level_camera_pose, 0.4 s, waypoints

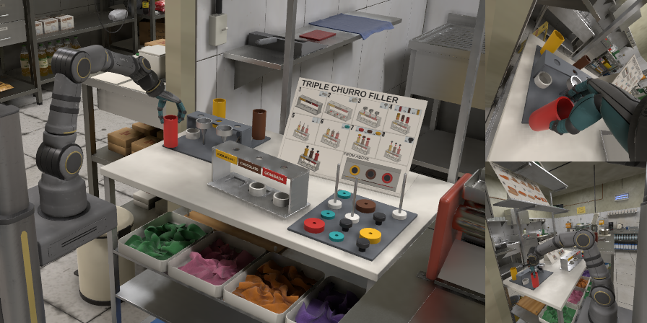R -213 784 2063, 0 100 0, 94 0 34, 40, tips 13 11 105, 18 64 105, 4 64 105. Base. Camera 890, 1 41 91, 100 -3 0
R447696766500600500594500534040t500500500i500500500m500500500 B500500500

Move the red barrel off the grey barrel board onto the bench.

R430696745500600500600500509026t501520496i499486497m501492498
